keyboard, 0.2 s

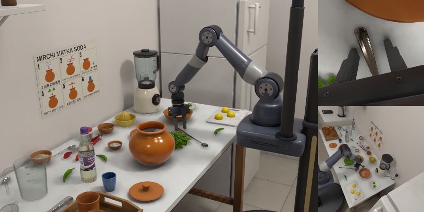R 94 801 1918, 8 99 -13, 86 0 52, 44. Base. Camera 817, -1 33 94, 100 3 0

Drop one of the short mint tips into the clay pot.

> r9 w1
